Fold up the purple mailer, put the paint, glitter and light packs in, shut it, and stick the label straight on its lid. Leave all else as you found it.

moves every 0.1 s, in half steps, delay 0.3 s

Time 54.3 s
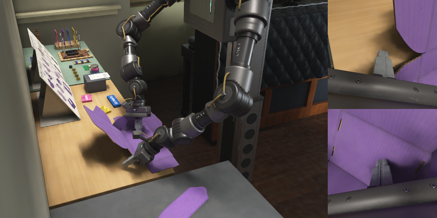C529 R470716583501591459411519541000e456618663 L458713525424564507514506599000e555628499

hold
hold
hold
L533504516501498494500
L570504534501494486500
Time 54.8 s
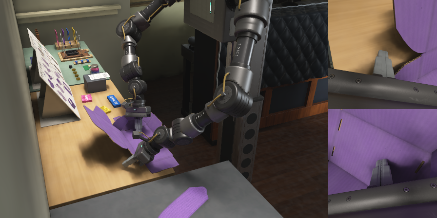C529 R470716583501591459411519541000e456618663 L458714525424564507514506599000e555628500

L594498549501492476500
L588490564503492466500e527488479
L559478576504490462500e492488488
L527468582502490462500
L498474582500492471500
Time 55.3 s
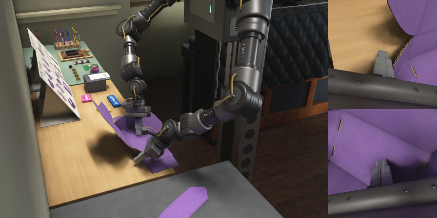C529 R470716583501591459411519541000e456618663 L474713533433574505510503599000e563627496

L481486569498496481500
L465506558499498487500
L455516545500498492500
L453526529499498494500
L461524518
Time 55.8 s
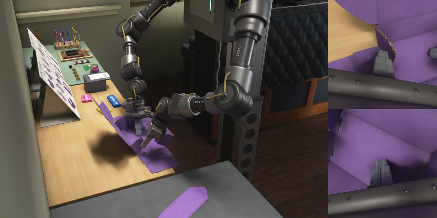C529 R470716583501591459411519541000e456618663 L475708550449586502505501600000e555628499

L490512518
R502514500 L521500527503502497500e503504505
R503482505 L533500538510508490500e503502503
R505444513500500502500 L523506544520514484500
R503414531498498510500 L516512551527518479500
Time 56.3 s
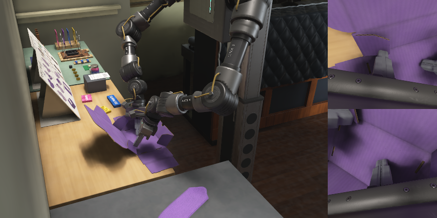C529 R470716583501591459411519541000e456618663 L468712557452588501504501600000e546632509

R505410552494496519500e462458563 L516516551527516477500
R514422569493496523500 L511524533518510485500
R523434575492496525500 L507534514
R535456581494496525500 L504530501500502498500
R545478584494496525500e515514583
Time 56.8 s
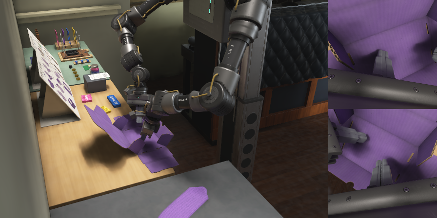C529 R471701590494590458409513539000e451612671 L474714568466592521514483597000e544633511

R546496580495496523500e529530584
R540500570494496519500e546544590
R537504563494496517500e565560594
R534510561496498518500e587570589
R529518562496498520500e601574580
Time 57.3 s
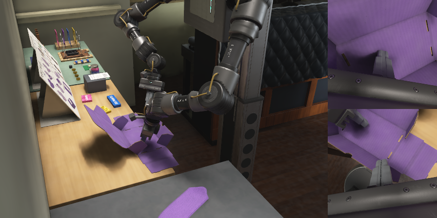C529 R480693609478585453407496536000e451612691 L474716568467592523515481597000e543633513

R521534556495498521500
R502564537494498525500
R483588513494496527500
R466594486494496527500e540544466
R462574475495496523500e525532459
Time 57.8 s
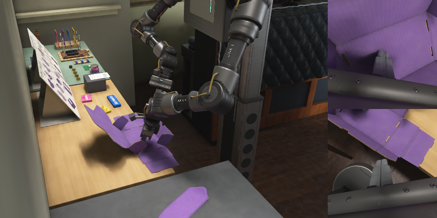C529 R488699624466578448408482533000e473629711 L474716568467592523515481597000e543633513

R476542480497498514500
hold
hold
hold
R496500499
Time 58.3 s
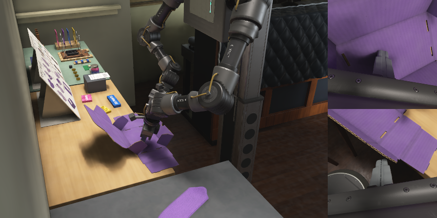C529 R483714621456570444411469532000e479636705 L474716568467592523515481597000e543633513

hold
hold
hold
R496500499
hold
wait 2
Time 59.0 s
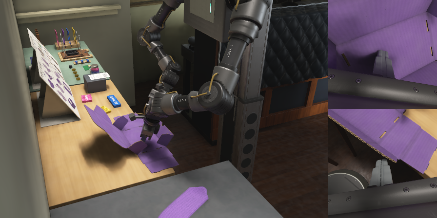C529 R482714621456570445411469532000e479636705 L474716568467592523515481597000e543633513

R479500493504500493500
R459500489507500487500
R452492483510500482500
R465486480511500480500
R470480477513502480500
R475478474513502480500
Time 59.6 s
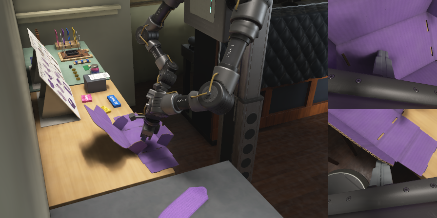C529 R479714620458573446410471531000e475633705 L474716568467592523515481597000e543633513

R481480473511502480500e459470481
R488484473511500480500
R492486472511500480500
R493488468513500478500
R504492454516502475500
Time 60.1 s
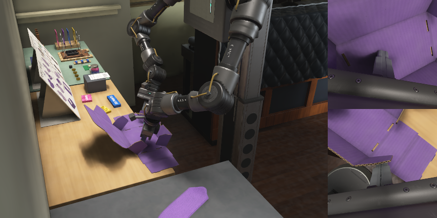C529 R473709614471584454406484530000e463624702 L474716568467592523515481597000e543633513

R515496442521502472500
R529504443523502470500
R537512453522502472500
R540516468520502476500
R535516479516502481500
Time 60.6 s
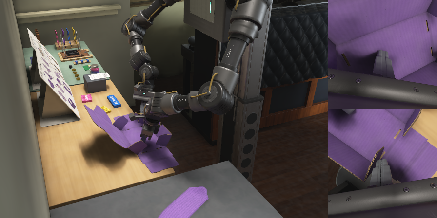C529 R473707606486592464405497530000e460623690 L474716568467592523515481597000e543633513

R523514489
R508508492 L502514498
R487500485e492490482 L507482497
R467492472 L515444495500498500500
R456488458494508499500 L528412484496490509500
